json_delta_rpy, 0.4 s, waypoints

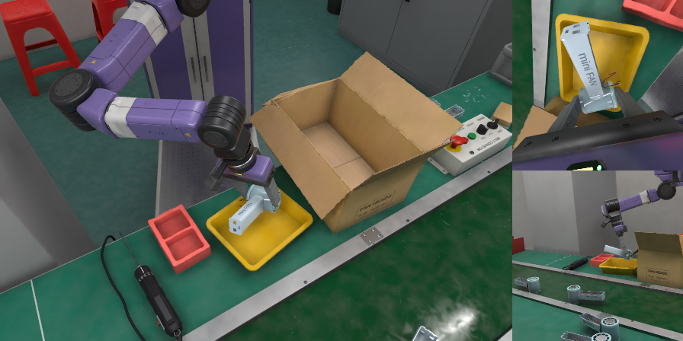R 764 140 112, -7 28 -96, -54 -82 -20, 67. Camera 1284 59 802, -65 9 -75, 13 99 0

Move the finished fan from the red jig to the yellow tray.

{"arm": {"position": {"x": 2.5, "y": 23.9, "z": -23.9}, "rotation": {"roll": 2.3, "pitch": 12.9, "yaw": -10.4}, "grip": 0.56}}
